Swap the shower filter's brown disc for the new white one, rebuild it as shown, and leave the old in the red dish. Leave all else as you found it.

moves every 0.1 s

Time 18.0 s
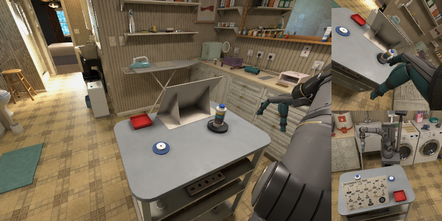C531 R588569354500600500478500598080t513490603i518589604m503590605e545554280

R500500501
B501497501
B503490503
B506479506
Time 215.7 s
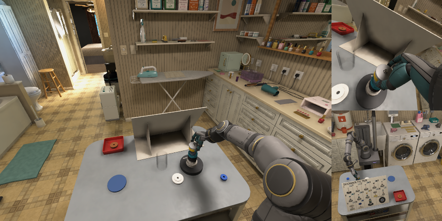C531 R534631385466594494481500598026t513513604i513567605m505536556e559562289

R500518500
R500513500
R500507500
R500504501
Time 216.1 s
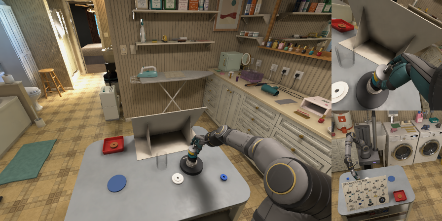C531 R534636385466594494481500598026t513513604i513567605m505536556e560563290

hold
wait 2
Rt500503500i500497500
Rt499500500i500500501
Rt500499500i500501500
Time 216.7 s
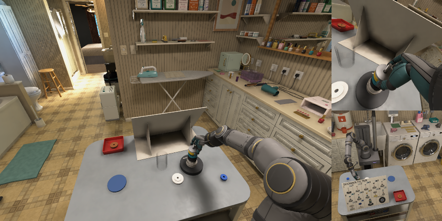C531 R534637385466594494481500598027t513513604i513568605m505536556e560564291

Rt500498500i500502500
R500500500t500498500
Rt500497500i500503500
Rt500493500i500505500m500500502
Rt500494500i500504500m500500504
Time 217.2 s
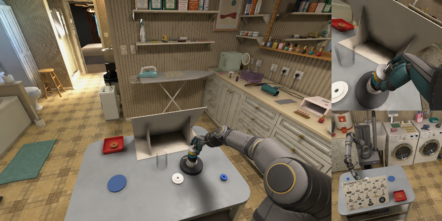C531 R534637385466594494481500598032t513509604i513572605m505536556e560564291

Rm500500505
Rm500500504
hold
hold
R500494500m500500501
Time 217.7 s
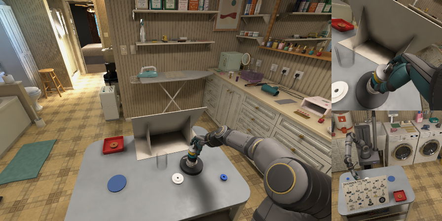C531 R534637385466594494481500598038t513505604i513574605m505536562e560564291

R500486500t500497500i500503500
R500477500t500493500i500507500
R499472501500500499500t500494500
R493473501500498498500
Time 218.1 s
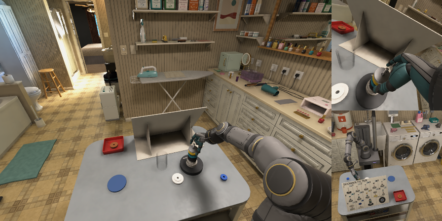C531 R534631385466594494481500598046t513499604i513580606m505536562e558562289

R484477501501495497500
R471483500502491495500
R460489500504487493500
R451495500505484490500
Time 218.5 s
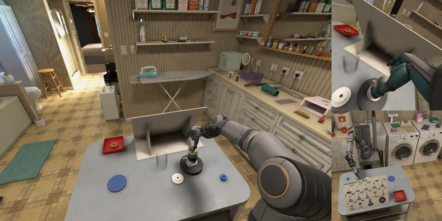C531 R527625385471596493473499596048t513498604i513581605m505536562e554560288

R447500500506481489500
R446505500506480488500
R446509500506480488500
R447514500505481488500
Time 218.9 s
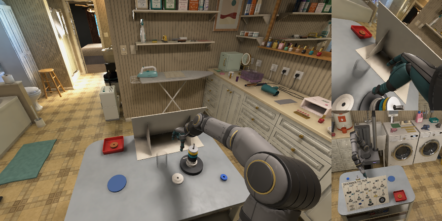C531 R510626385486599495453498588048t513498604i513581605m505536562e549559292

R450518500505482489500
R458521500505484491500
R468523500504487493500
R480520500503491495500
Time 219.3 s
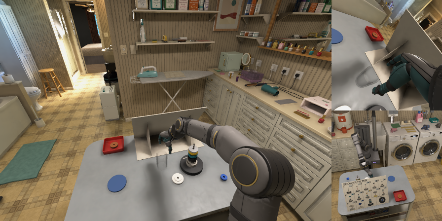C531 R496632385497600499438499578048t513498604i513581605m505536562e545561298

R489516500
R495509500
hold
R500501500500499500500
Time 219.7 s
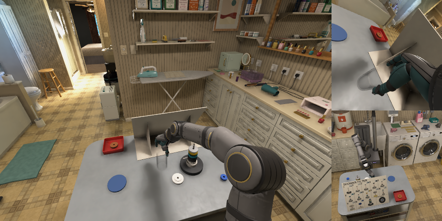C531 R493636385500600500434500575048t513498604i513581605m505536562e544562300

hold
R501500500
hold
hold
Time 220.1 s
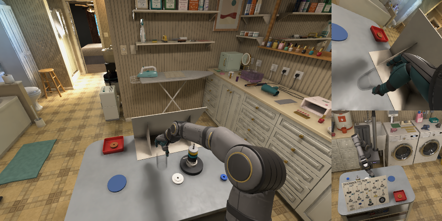C531 R493636385500600500434500575048t513498604i513581605m505536562e544563300

Rt500498500i501503500m500501510
Rt500495500i503506500m499512530
Rt500493499i504507499m498531539
Rt500494499i504505499m499549531
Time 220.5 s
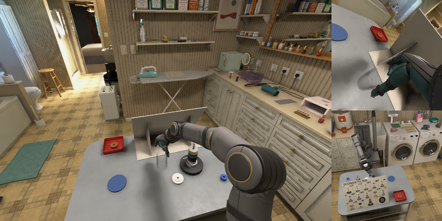C531 R494636385500600500434500575065t513492604i516587605m504554598e544563300

Rm500538514
Rm500524502
Rm500511500
Rm500506500
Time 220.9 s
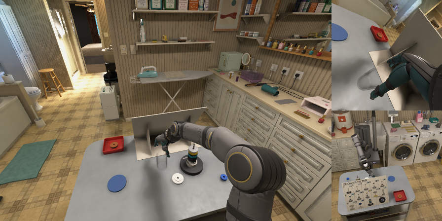C531 R493636385500600500434500575080t513490603i518589604m504588606e544563300

R500503500t500504501i500495501m500495500
R500508500m500496499
R500516500t500506501i500495501m500496500
R501522500t500504501m500501500
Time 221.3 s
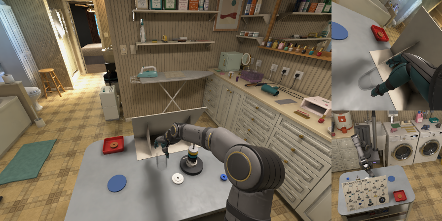C531 R493639385500600500434500575076t513495605i518584605m504584605e544563301

R501523500t500508501i500496501m500498500
R500520500t500502500i500499500m500499500
R500513500t500506501i500497501m500497500
R500507500t500498499i500501499m500499500
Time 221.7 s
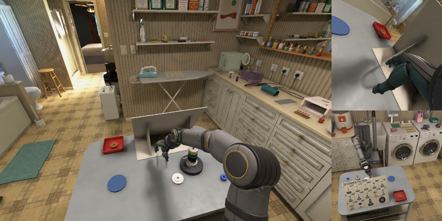C531 R493646385500600500434500575069t513500605i518581606m504582605e544565304

Rt500502500i500499500m500498500
Rt500507500i500496500m500497500
Rt500502500i500498500m500495500
Rt500506499i500493499m500491500
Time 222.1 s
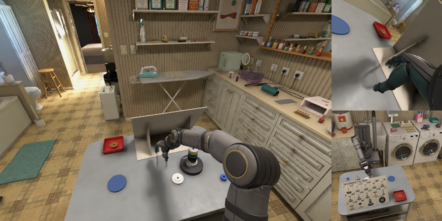C531 R493646385500600500434500575062t513504605i518578606m504578605e544565304

Rt500507499i500491499m500488500
Rt500503500i500491500m500495500
Rt500499500i500499500m499500500
Rt500506500i500498500m500500499
Rt500513500i500496500m500497500
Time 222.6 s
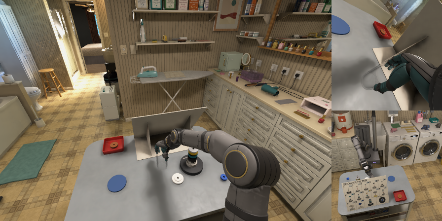C531 R493646385500600500434500575054t513505605i518572605m503572605e544565304

Rt500516499i500492500m500495500
hold
Rt501514499i500491500m500494499
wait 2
R500495501500501500500
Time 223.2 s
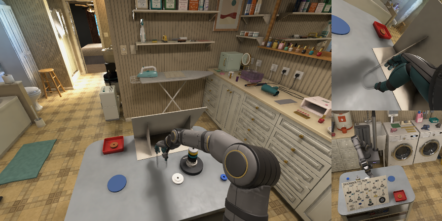C531 R493646385500600500434500575052t513508605i518572606m503572605e544565304

R501489501500503500500
R502480501500505500500
R505472500500508500500
R509464500500512500500
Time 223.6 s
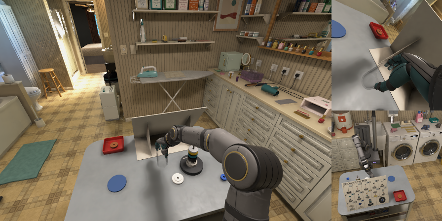C531 R494640385500600500438500579052t513508605i518572606m503572605e543563301

R515458500500516500500e490482474
R522454501500520500500
R528453500500522500500
R532454500500524500500
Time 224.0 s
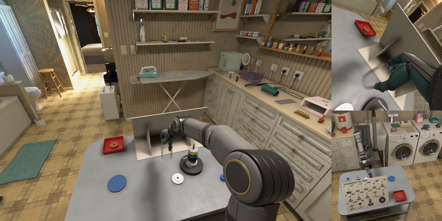C531 R501626385500600500456500590052t513508605i518572606m503572605e539557293

R535457500500525500500
R538460501500525500500
R540462501500525500500
R543464501500525499500
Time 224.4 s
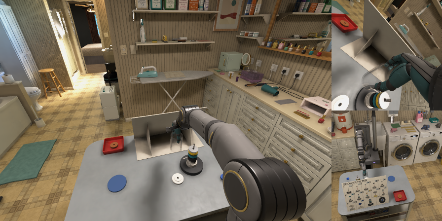C531 R513613385499600500483500599052t513508605i518572606m503572605e535554284

R544466501500524499500
R544472501500521499500
R541477501500518500500
R535485501500513500500
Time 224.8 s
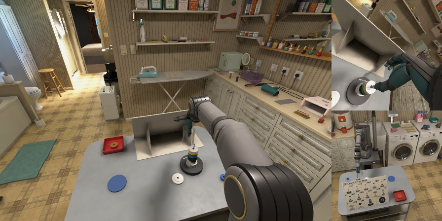C531 R527604385500600500506500600052t513508605i518572606m503572605e534553281

R529492500500510500500
R520498500500507500500
R513503500
R506504501
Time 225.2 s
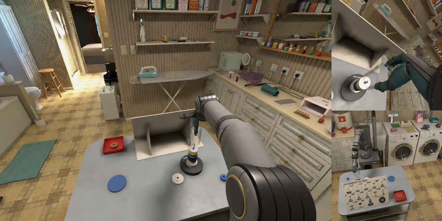C531 R533603385500600500514500599052t513508605i518572606m503572605e535553280

R503504501
hold
hold
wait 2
R500504500
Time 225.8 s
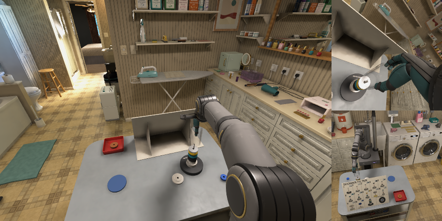C531 R534604385500600500514500599052t513508605i518572606m503572605e535553281

R500509500
R500516500
R500520500
R500518500
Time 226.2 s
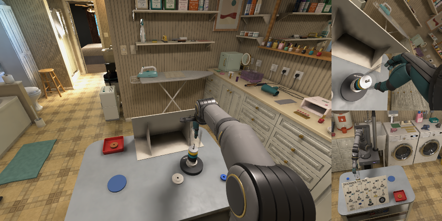C531 R533608385500600500514500599052t513508605i518572606m503572605e535553281

R500514500t502514498i499491499
R500508500
R500505500
hold
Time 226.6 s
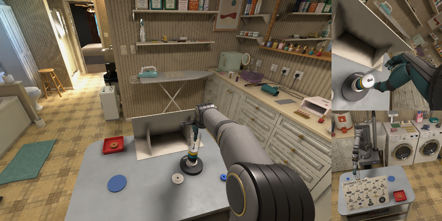C531 R533612385500600500514500599051t514508604i518572605m503572605e535553281

hold
Rt500514499
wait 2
R501501501
R501502501
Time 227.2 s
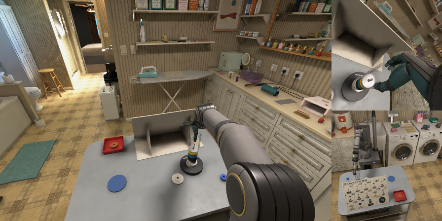C531 R533612385500600500514500599051t514507604i518572605m503572605e535553281

R501504501
R501505501t499514499m501495500
R501505501
R501505500
